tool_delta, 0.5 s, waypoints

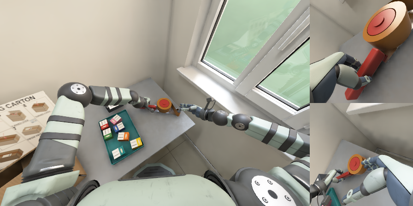R 155 502 338, -97 15 20, 25 65 72, 81, tips 12 -11 103, 18 90 104, 3 89 106, -10 90 102. L -57 638 433, -2 100 0, -29 -1 -96, 15, tips 14 -24 105, 16 -53 105, 5 -51 105, -11 -48 103. Base. Head -4 54. Camera 668, 0 81 59, 100 0 0

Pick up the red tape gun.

R500499500t500500500i500500500m500500500r500500500 L504490461516485529485t503459478i500526487m500513494r501507497 B500500500
